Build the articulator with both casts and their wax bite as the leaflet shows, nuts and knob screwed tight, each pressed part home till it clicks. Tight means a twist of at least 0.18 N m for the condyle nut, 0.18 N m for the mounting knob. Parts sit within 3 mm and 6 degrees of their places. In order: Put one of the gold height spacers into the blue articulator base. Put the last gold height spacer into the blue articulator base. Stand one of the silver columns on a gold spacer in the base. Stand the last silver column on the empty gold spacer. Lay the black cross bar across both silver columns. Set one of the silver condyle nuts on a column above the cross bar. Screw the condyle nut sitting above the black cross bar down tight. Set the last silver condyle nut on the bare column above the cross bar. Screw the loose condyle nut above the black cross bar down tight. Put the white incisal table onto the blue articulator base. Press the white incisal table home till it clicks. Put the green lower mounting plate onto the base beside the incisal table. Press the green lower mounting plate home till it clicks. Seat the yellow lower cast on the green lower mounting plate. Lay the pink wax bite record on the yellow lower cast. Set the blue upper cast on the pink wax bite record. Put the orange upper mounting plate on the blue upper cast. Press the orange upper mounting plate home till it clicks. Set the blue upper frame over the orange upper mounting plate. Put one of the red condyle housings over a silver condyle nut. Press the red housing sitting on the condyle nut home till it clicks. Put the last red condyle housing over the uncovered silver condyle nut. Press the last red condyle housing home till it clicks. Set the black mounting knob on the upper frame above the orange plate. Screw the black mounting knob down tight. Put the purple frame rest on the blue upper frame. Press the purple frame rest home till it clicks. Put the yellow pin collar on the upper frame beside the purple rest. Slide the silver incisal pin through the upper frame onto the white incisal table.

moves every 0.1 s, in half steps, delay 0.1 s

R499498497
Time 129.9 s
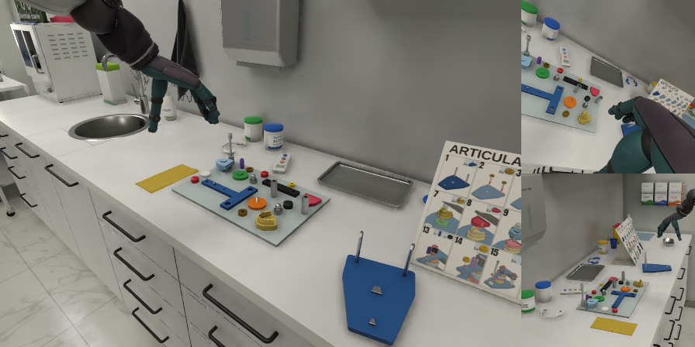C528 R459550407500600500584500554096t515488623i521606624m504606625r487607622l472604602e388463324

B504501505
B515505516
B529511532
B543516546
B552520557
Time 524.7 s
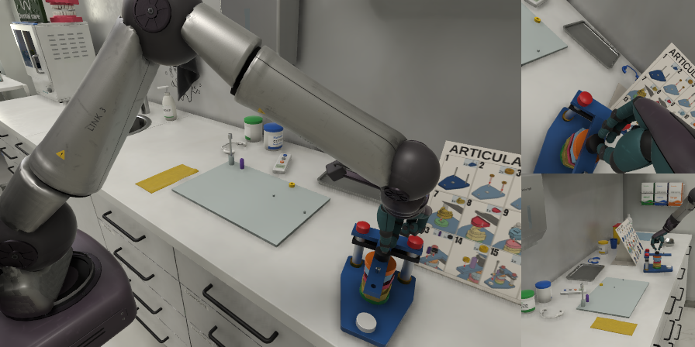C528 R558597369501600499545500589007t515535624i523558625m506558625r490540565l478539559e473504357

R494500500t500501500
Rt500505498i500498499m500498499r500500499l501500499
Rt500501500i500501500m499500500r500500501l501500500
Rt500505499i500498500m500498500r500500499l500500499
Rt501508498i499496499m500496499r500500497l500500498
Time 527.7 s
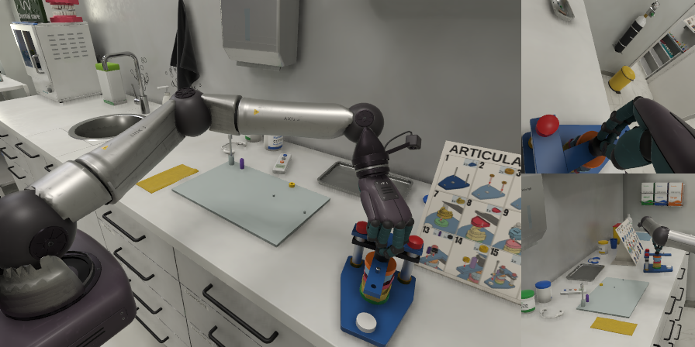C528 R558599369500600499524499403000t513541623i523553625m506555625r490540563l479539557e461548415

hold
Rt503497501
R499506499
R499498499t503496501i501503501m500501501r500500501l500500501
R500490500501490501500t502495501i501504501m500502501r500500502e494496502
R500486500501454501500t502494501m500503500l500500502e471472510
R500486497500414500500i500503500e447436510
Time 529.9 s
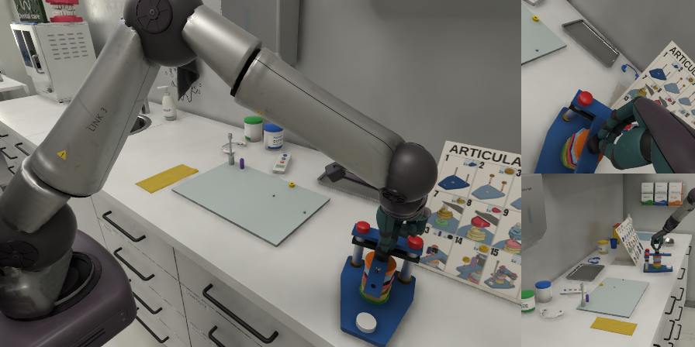C528 R558598369501600499546501589002t515539624i524556625m506556625r491540566l479539559e473504358

R496510498501578501500e457472536
R496508498501618501500e434464561
R497508497500634500500
R497508497500628500500i500502501
R497508497500614500500t502501500i500503501
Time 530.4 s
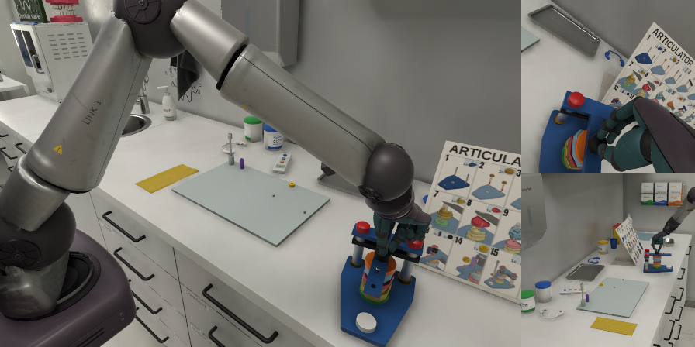C528 R558599369500600500585500553003t514537624i524554625m506556625r490540566l479539559e463499368

R497508497500600500500m500500501
R499508499500590500500
R499508499499586499500t502501500i500504502e464576652
R499508499499586499500t502501500m500501501
R499508499497588500500t502502500
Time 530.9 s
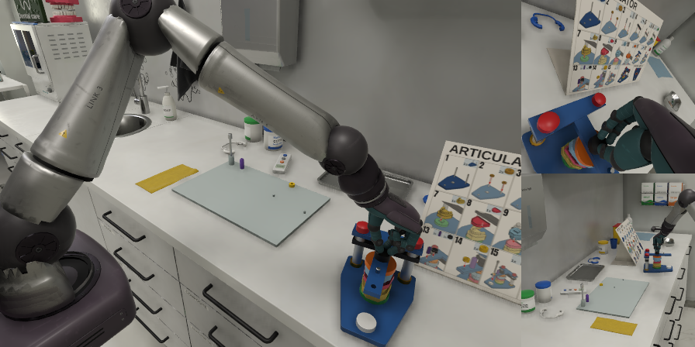C528 R558599369500600501600500492003t515536625i523554625m506555625r490540566l479539559e455507392

R499508499497596500500i501505502m500502501
R500508500499610501500t502502499i501506502
R500510500497620500500
R499510499497598500500t502503499i502507502m500502501e519644566
R499510499496564498500i502508502m500502501
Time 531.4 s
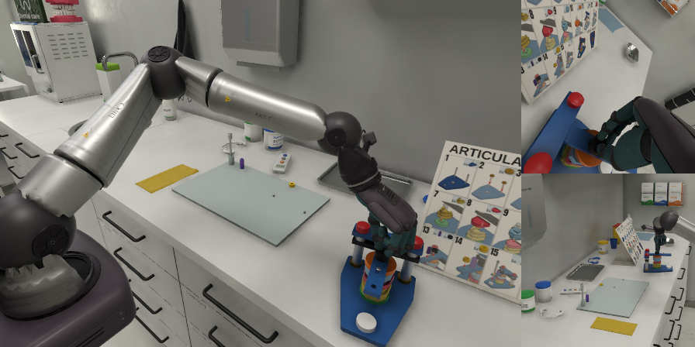C528 R558599369499600501573501432003t515537624i523554625m506556625r490540566l479539559e454536415

hold
Ri502508502
Ri502508502
hold
R500510497501506501500
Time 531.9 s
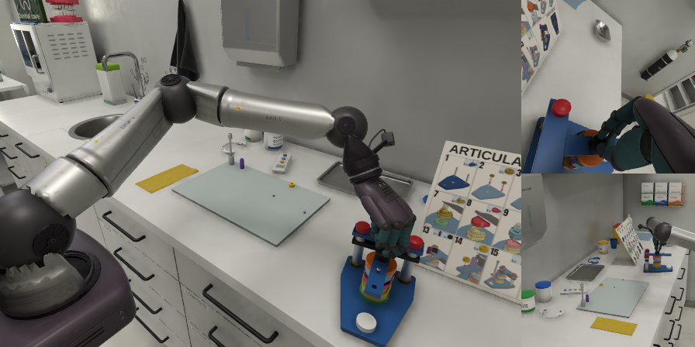C528 R557599369500600499559499419004t515537624i524555625m506557625r490540566l479539559e455541417

R502510496503540500500t501502500i502508502
R502510496503576500500
R502510496500578500500
R499510496500556500500i500501500
Rt502502499i499495498
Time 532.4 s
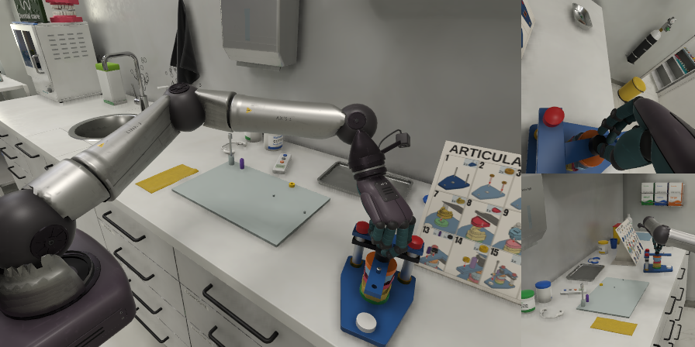C528 R558599369500600500532500405008t514537625i525563627m506557625r490540566l479539559e461548416

Ri498494498
Rm501500500
Rt502503499
Rt502501499i500501500m500503500
R500500497
R500490497500496500500m500503501
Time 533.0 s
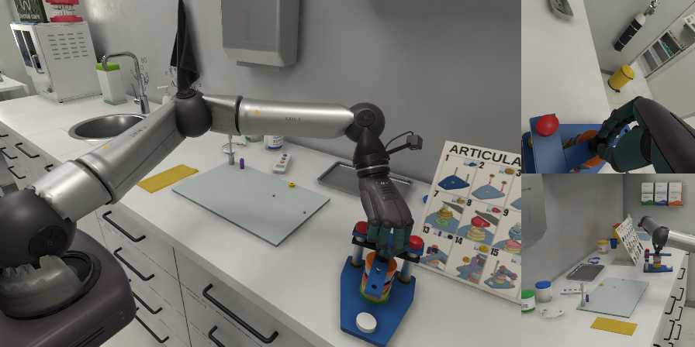C528 R558599369500600500525500403006t515537624i524557625m507557625r490540566l479539559e462548415

R500486497500464500500t502500500e475480508
R500484497500422500500e447446512
R499488499500386500500t499499501m500499500
R496492498499370499500
R497498497499370499500
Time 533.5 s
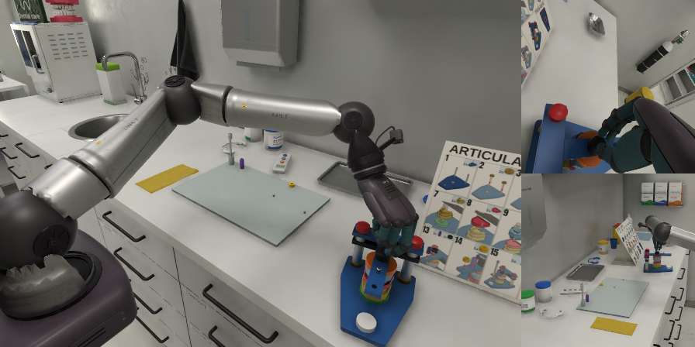C528 R558597369499600501560501420008t516536624i524558625m507559626r490540566l479539559e456542416

R497502497499376496500t499501500i500498500m500497500
R499504499499390496500t500504499m499497499e506340366
R499502499499406496500t500501500m500498500
R499506501499434496500
R499512501500464497500
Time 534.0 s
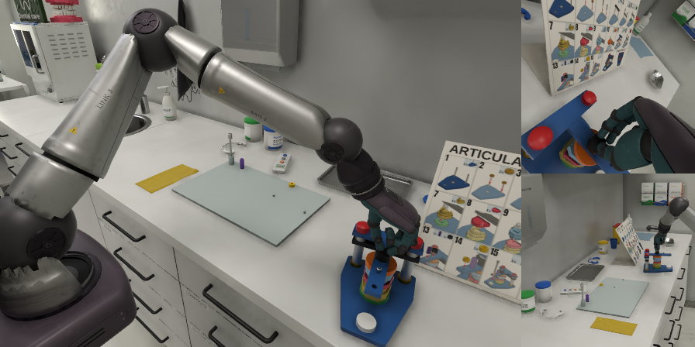C528 R558598369499600500599500487004t515537624i524556625m507556626r490540566l479539559e455508393

R499512501501506499500
R499510501500542500500
R499508501499570501500
R499508501499588501500e482646642
R497510500500608500500t501501500m499501500e491676634
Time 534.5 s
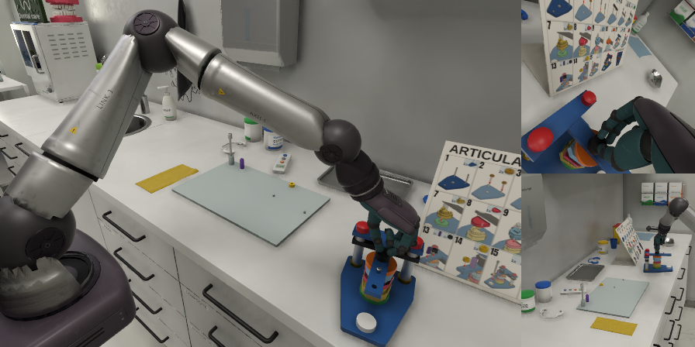C528 R558599369500600500594500465004t514536624i524555625m507556625r490540566l479539559e453517403

R497510500499622499500i500501501e509686607
R497510500497602500500i500502501e516650569
R497510500496568498500t502502500
Ri501503501
Rt503503499
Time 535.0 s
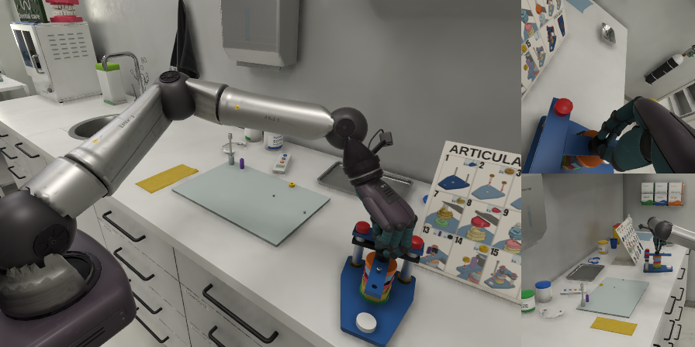C528 R558599369501600500560499420004t513536625i523555625m506556625r490540566l479539559e455541417

Rt504503499i501503501m501500500
hold
hold
hold
R501510499501544501500t504504499i500504501
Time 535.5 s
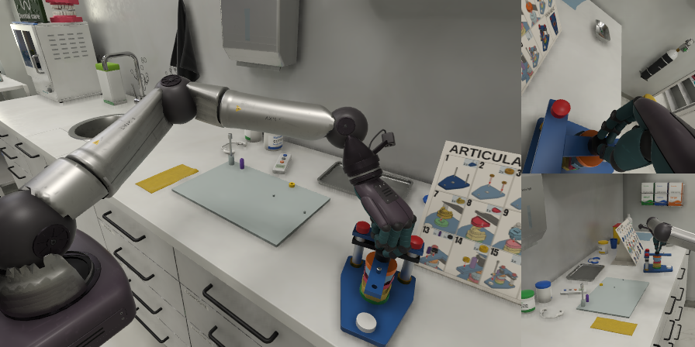C528 R558599369501600499559499419005t514536624i524555625m507556625r490540566l479539559e455542417

R501510499501580501500
R500510497500580503500
R500510497499554501500t503504500
Ri501504502
hold
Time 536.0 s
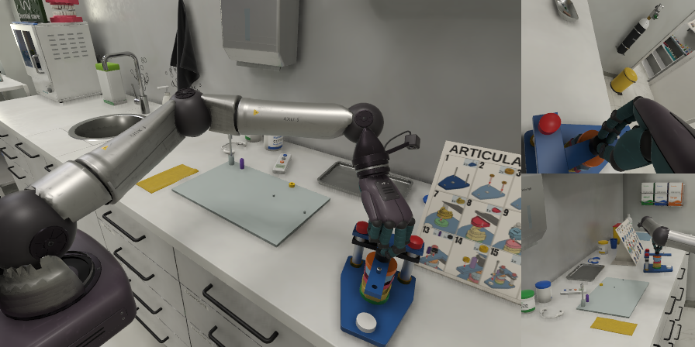C528 R558599369500600500527500404004t516537624i523556625m507556625r490540566l479539559e461548416

hold
Rt502503499i501504501
R499508496t502501499i501507501m500502500
R499500496t502500499
R499490496500496500500i501508501
R499486496500460500500t501499499e474476510
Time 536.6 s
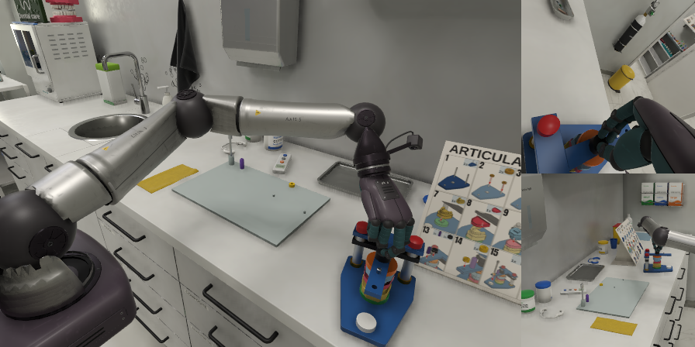C528 R558599369500600500525500403005t517538624i523557625m507558625r490540566l479539559e462549415

R497484497500418500500t499498500i500501500e447442512
R496488498500384500500t498498500i500496499
R496494498499370499500t498498501
R497498497499370499500
R497502497500378497500t499500500i499498500e488328390
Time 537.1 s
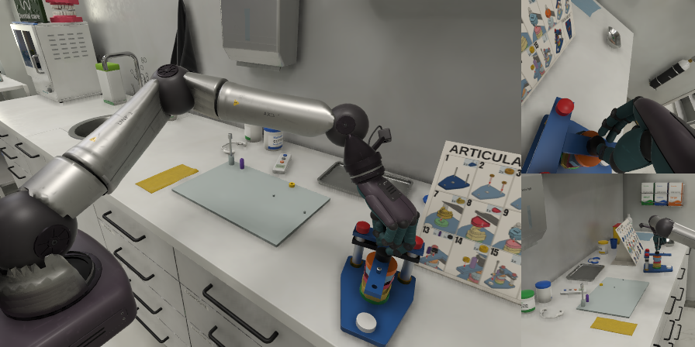C528 R558597369499600501574501433008t515535624i524559625m507558625r490540566l479539559e454536415

R497502497500392497500t500504498i499497499m500498499r500500499
R499502499499408496500t500502500i500498500m500498500r499500500
R499506501499436496500t500504499i500498499m499498499
R499512501499468496500t501508498i499497499m499497499r500500497l500500498
R499512501499510499500t500498500i500501500m500501500r500500501l500499500
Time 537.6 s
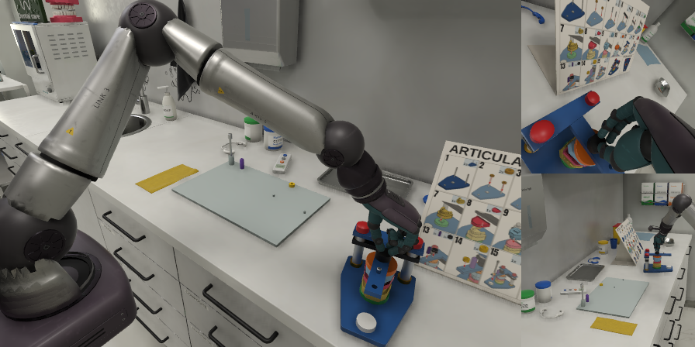C528 R558599369500600500600500492000t515540623i523555624m506556624r490540565l479539559e455506391

R499508501500544500500t500501500i500499500m500499500r501500500
R497506500500572500500t500504498i500498499m500497499r500501498l501500498
R497506500500590500500t501508497i499497499m500495498r500500497
R497506500499610501500i499497499r500500497
R496506498499620501500r500500497l501501498e509684604
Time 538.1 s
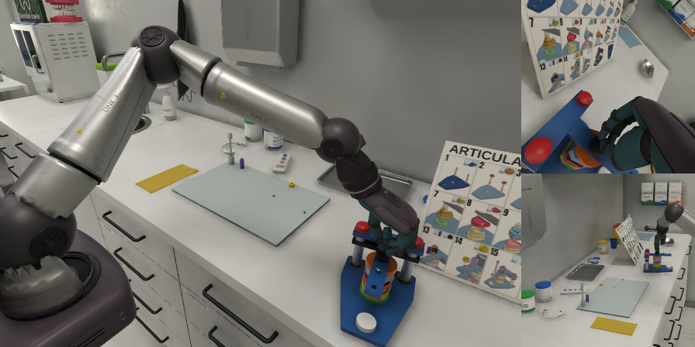C528 R558599369500600501588500452000t515544621i523553623m506553623r490540563l479539557e453524409

R496506498497600500500l501500498
Rr500500497l500500498
Rr500500497l500500498
R496506496l500500498
R497506497499506501500r500501498l500501498
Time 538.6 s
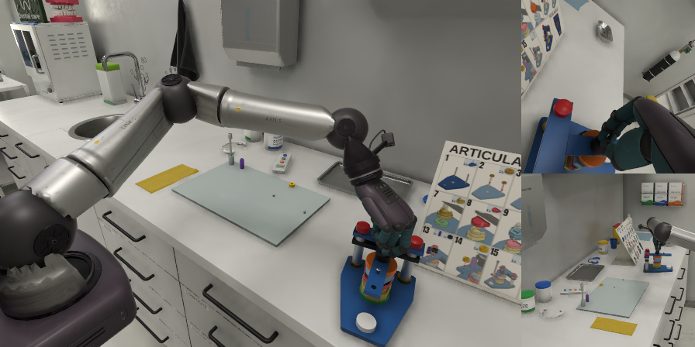C528 R558599369501600500560500420000t515544621i523552623m506553623r491540559l479540553e455542417

Rr499501498l500501498
hold
Rr499501499l500501499
R497506497500506500500
R499506496501538501500
R498506494501576501500r500502499
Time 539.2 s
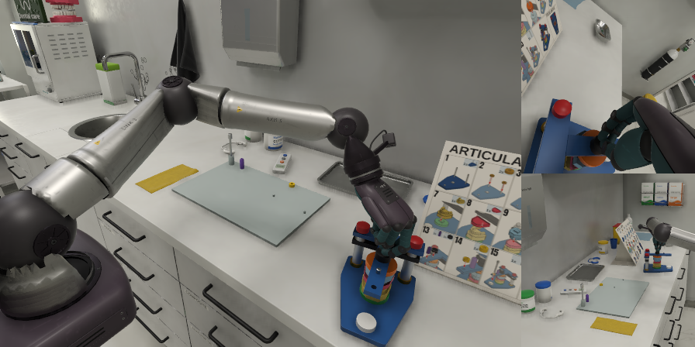C528 R558599369501600500558499418000t515544621i523552623m506553623r490542557l478541551e455543417

R498506494499578501500
R498506494499556501500
Rt502506498
R496506496499512501500
hold
